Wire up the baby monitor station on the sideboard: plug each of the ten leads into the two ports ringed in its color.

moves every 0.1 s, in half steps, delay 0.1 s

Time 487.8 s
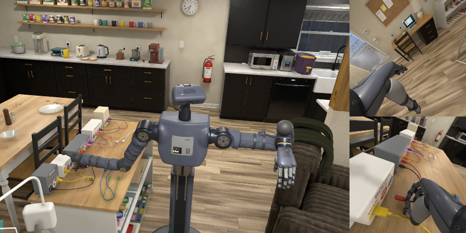C525 R335795651469595509527499596000t517536606i520552608m506544567r490541561l479540554e423759616 L616684491500600500514500599096t515512623i521394624m504394625r487393622l472396602e653686567

R491500501
hold
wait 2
R500500500
hold
hold
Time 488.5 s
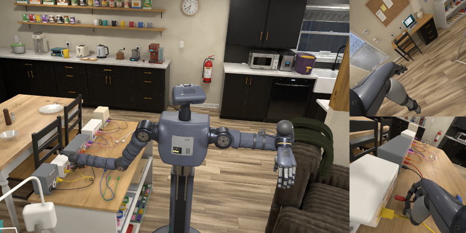C525 R332795652469595509527499596000t517536606i520552608m506544567r490541561l479540554e421757616 L616684491500600500514500599096t515512623i521394624m504394625r487393622l472396602e653686567

R497498502499502498500
R492498503
R489498502
R491498501
R492498503
R494500502
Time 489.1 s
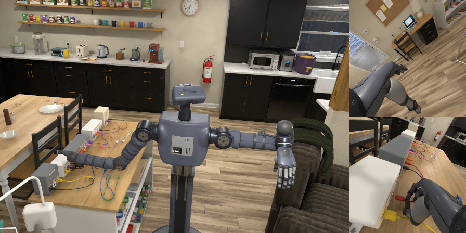C525 R330795652470595509528500596000t517536606i520552608m506544567r490541561l479540554e418756616 L616684491500600500514500599096t515512623i521394624m504394625r487393622l472396602e653686567

R494500502
R491500501
hold
Rt502503499
Rt502504498i500496498r500500499
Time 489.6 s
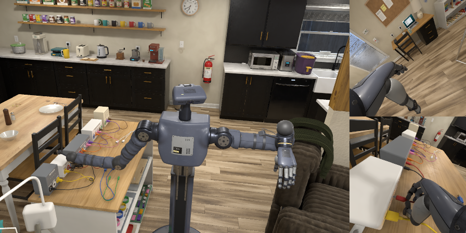C525 R329795652470595509528500596000t516536606i520552608m506544567r490541561l479540554e417755616 L616685491500600500514500599096t515512623i521394624m504394625r487393622l472396602e653686567

Rm500500499r500501498l500500499
Rt502506497i501495497m500500498
R493498500t502509495i501492495r500501498l500501498
R487498499t503510495i502491495m500501498r500501498
R483498499m500501498r500501498l500501498
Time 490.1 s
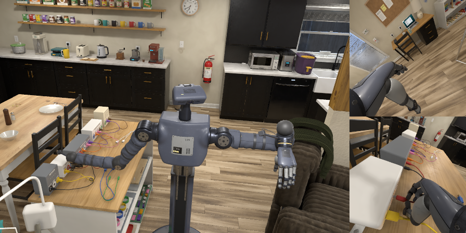C525 R329795652470595509528500596000t516536606i519552608m506544566r490542559l478540553e417755616 L616685491500600500514500599096t515512623i521394624m504394625r487393622l472396602e653686567

R480498499t503510495m500501498
R478498500r499500498
R474496500
R471496503
R468494502
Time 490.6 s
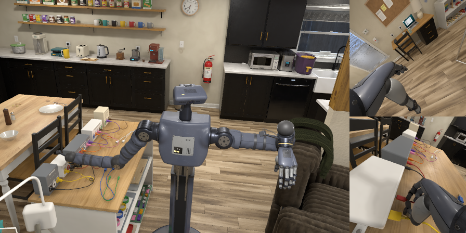C525 R327795652471595509529500596000t516537606i519553608m506545564r490543556l478541551e414754616 L617685490500600500514500599096t515512623i521394624m504394625r487393622l472396602e653686567

hold
R477498501
R488500503
R499500503
R506502501
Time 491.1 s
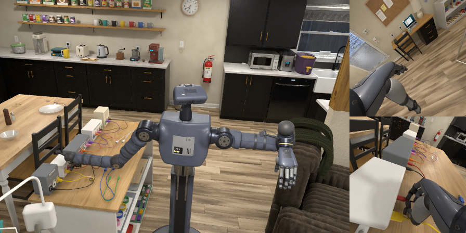C525 R327794652470595509528500596000t516537606i519553608m506545563r489542556l478541551e414753616 L617685490500600500514500599096t515512623i521394624m504394625r487393622l472396602e653686567

R510502501
hold
R507500500
hold
hold
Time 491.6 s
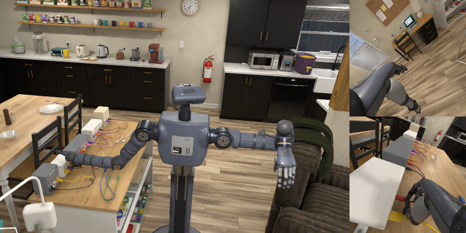C525 R327794652469595509528500596000t518536607i519552608m506545563r489542556l478541551e416755616 L616684491500600500514500599096t515512623i521394624m504394625r487393622l472396602e653686567

R502500499t501509495i502492494r500500501
R499500498t500504497i500499497m500498503r500500503l500500503
Rt500497499i499508499m500499508r501498508l501497505
Rt500494501i499510500m500499509r500499506l501498504
R504496499t500493502i498511501m500500507r500499503
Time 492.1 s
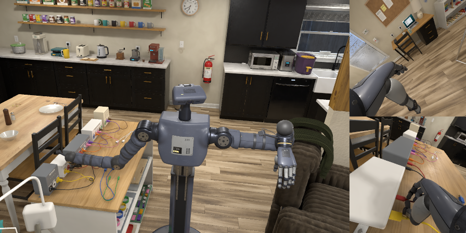C525 R327794652470595509528500596000t517536605i519556607m506543569r490541561l478540555e415754616 L616684491500600500514500599096t515512623i521394624m504394625r487393622l472396602e653686567

R508490502t500496501i499505501r500500502l500500502
R513480501i500501500m500500502r500500502e511504509
R519472497e514506510
R531464492500502500500r500500502l501500502
R545460492500506500500
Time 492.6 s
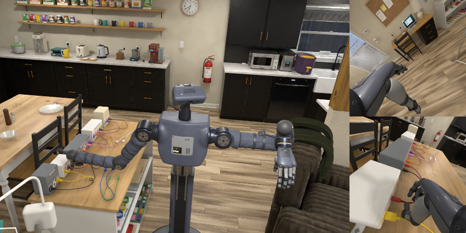C525 R330790652469595509528500596008t517530607i518563608m506543574r490541564l478539558e418755617 L616684491500600500514500599096t515512623i521394624m504394625r487393622l472396602e653686567

R559466492500516500500
R568474491500528500500r500499501l500500501
R574486489501542502500
R577498490501552502500e515518442
R580506490501558502500e506514415
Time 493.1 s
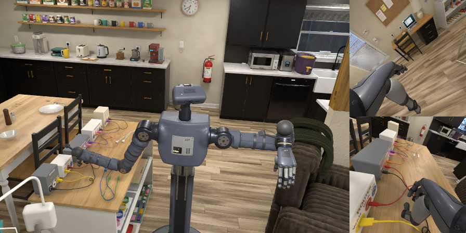C525 R348783650471594517551500586008t517530607i518563608m506543574r490540566l479539560e425760614 L616684491500600500514500599096t515512623i521394624m504394625r487393622l472396602e653686567

R579506489503560501500e496506400
R577508490502562499500e488494398
R575508491502562499500e481486402
R572510493503560501500e478478416
R567512496503554501500e478476431
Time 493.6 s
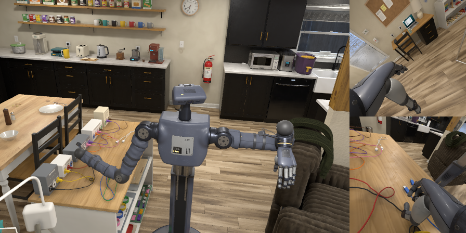C525 R369784648483594530588500548008t517530607i518563608m506543574r490540566l479539560e425761589 L616685491500600500514500599096t515512623i521394624m504394625r487393622l472396602e653686567

R555518500502544499500e479476447
R543526503502534499500e482480462
R529532507502522499500e485484474
R518530510502512499500e487486480
R510524508e488488486
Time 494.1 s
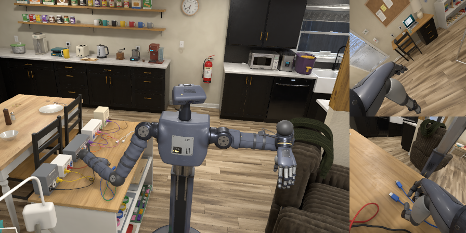C525 R381790649494593535598500518008t517530607i518563608m506543574r490540566l479539560e420756576 L616685491500600500514500599096t515512623i521394624m504394625r487393622l472396602e653686567

R503516505e491490489
R501508502500500500500e491492489
Re491490489
hold
Re489490491
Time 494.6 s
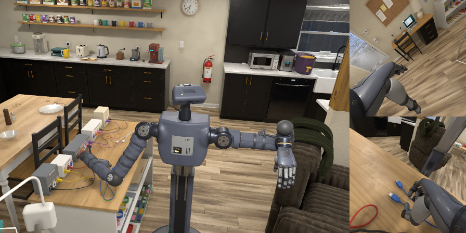C525 R382793650494593536599500517008t517530607i518563608m506543574r490540566l479539560e418753573 L616684491500600500514500599096t515512623i521394624m504394625r487393622l472396602e653686567

hold
R500500500
hold
hold
R499506503
R499516506500502500500
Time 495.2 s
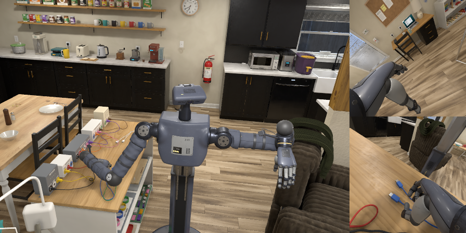C525 R382793650494593536599500517008t517530607i518563608m506543574r490540566l479539560e416752572 L616684491500600500514500599096t515512623i521394624m504394625r487393622l472396602e653686567

R497526509
R496530512
R498530511
R499526510
R498520508
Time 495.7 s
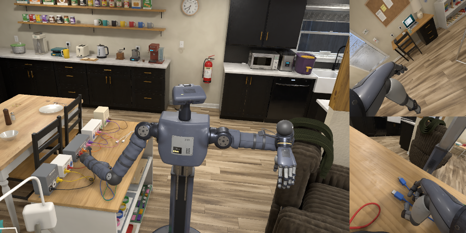C525 R382800653495593536599500516008t517530607i518563608m506543574r490540566l479539560e416753575 L616684491500600500514500599096t515512623i521394624m504394625r487393622l472396602e653686567

R500516507
R499512506
R499508503
hold
hold
Rt500504500i500496500
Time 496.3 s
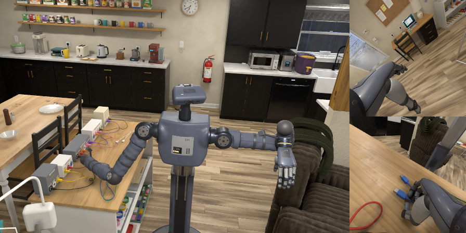C525 R381803654494593536599500516008t517531606i518563608m506543574r490540566l479539560e416753577 L616685491500600500514500599096t515512623i521394624m504394625r487393622l472396602e653686567

Rt500505500i500495500
Ri501495500
Ri501495500
Ri501495500
Rt499501500i500495500
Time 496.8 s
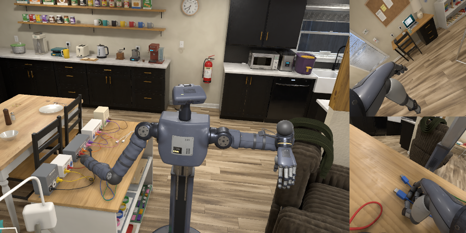C525 R381804654494593536599500516000t518535606i519557608m506543574r490540566l479539560e416753577 L616685491500600500514500599096t515512623i521394624m504394625r487393622l472396602e653686567

Rt500502500i500495500
Rt500503500i499500500
Rt500500499i500498499
Rt500503498i501496497m500500498r500500498l500500498
Rt500503498i501495498m500500497r500500497l501500497
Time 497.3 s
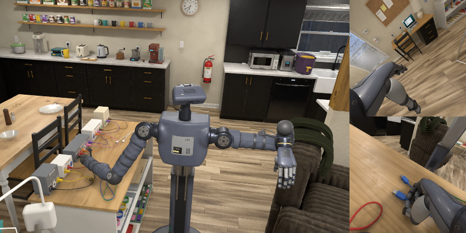C525 R381804654494593536599500516000t518536606i519554608m506543574r490540566l479539560e416753577 L616685491500600500514500599096t515512623i521394624m504394625r487393622l472396602e653686567

R500500500m500500497r500500497
R500496500t500501499i500498499m500500497r500500497l501501497
R500492500t500502500i500498499m500500497r500500497
R498486501m500500497r500501498
R500480500
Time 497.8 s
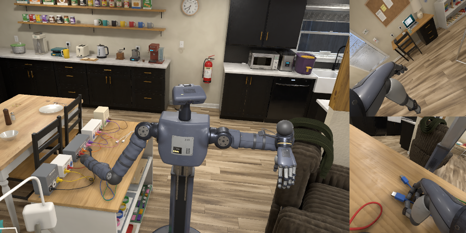C525 R381803654495593536599500516000t517536606i519553608m507543569r490540562l479540555e416753577 L616684491500600500514500599096t515512623i521394624m504394625r487393622l472396602e653686567

R500476500500502500500
R500474500
R500474500
R500476500
R500480500
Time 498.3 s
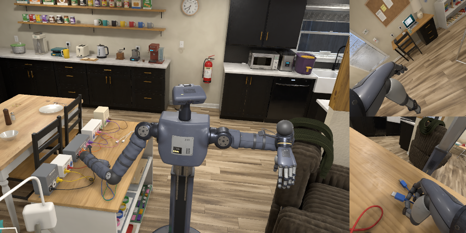C525 R381796654495593536599500515000t517536606i519553608m507543568r490541561l479540555e415752576 L616684491500600500514500599096t515512623i521394624m504394625r487393622l472396602e653686567

R500488500
R500494500
hold
hold
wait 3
R498496501500498500500
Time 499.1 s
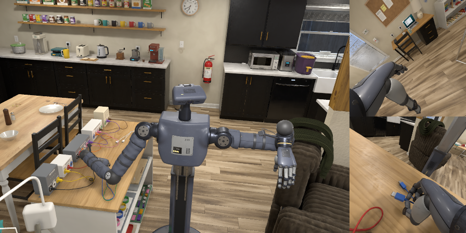C525 R381794654495593536599500515000t517536606i519553608m507543568r490541561l479540555e414752575 L616684491500600500514500599096t515512623i521394624m504394625r487393622l472396602e653686567

R494490502
R489482502500494500500
R485478503500488500500
R479478504501478502500
R473482506499470503500
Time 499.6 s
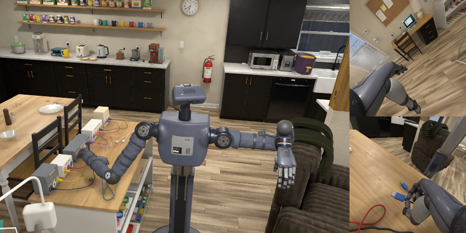C525 R379790655492593535598500522000t517536606i519553608m507543568r490541561l479540555e414751575 L616684491500600500514500599096t515512623i521394624m504394625r487393622l472396602e653686567

R469488508499462503500
R468494509499454503500
R465498509499452503500
R463500510499450503500
R463500510498450501500
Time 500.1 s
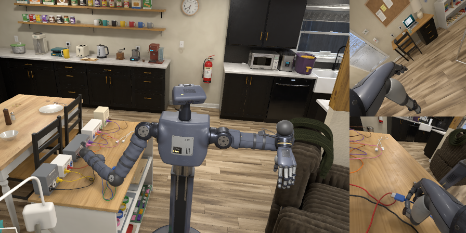C525 R369788656478593529582502557000t517536606i519553608m507543568r490541561l479540555e419754575 L616684491500600500514500599096t515512623i521394624m504394625r487393622l472396602e653686567

R463500510497450502500
R463500510498452504500
R463500510498452504500
R463500510498452501500
R463500513498452501500
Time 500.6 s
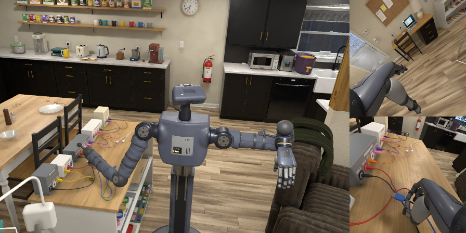C525 R359788658466593513549505587000t517536607i519553608m507543568r490541561l479540555e424758578 L616684491500600500514500599096t515512623i521394624m504394625r487393622l472396602e653686567

R462506511498458501500
R462512508497464502500
R461518506498474501500i500497499r500501499
R461522506498482501500
R466522506498490501500
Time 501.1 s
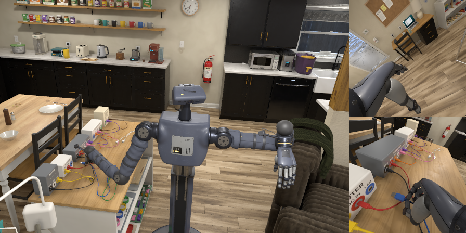C525 R349791660464593500518507598000t517536607i519553608m507543568r490541561l479540555e425761586 L616684491500600500514500599096t515512623i521394624m504394625r487393622l472396602e653686567

R470518505
R481512503t501503498
R487504502
R494502502
hold
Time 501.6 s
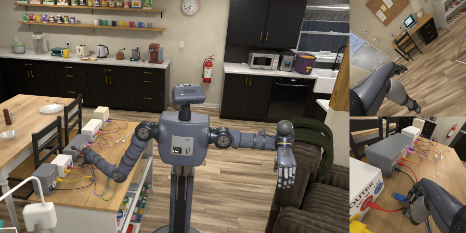C525 R342794661463593498515508599000t518536606i519552608m507543568r490541561l479540555e422759589 L616684491500600500514500599096t515512623i521394624m504394625r487393622l472396602e653686567

hold
hold
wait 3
R491502501500498507500
R481504503500496514500
R473504506501498516500e503502512
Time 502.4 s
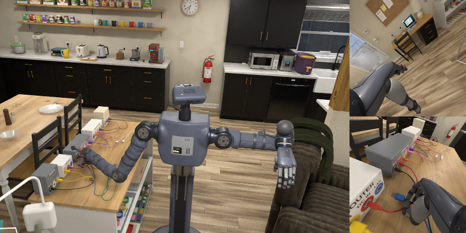C525 R342795661461592498515508599000t518536606i519552608m507543568r490541561l479540555e422760589 L616684491500600500514500599096t515512623i521394624m504394625r487393622l472396602e653686567

R468502507500498514500
R472500504
R481500503
R489500502
hold
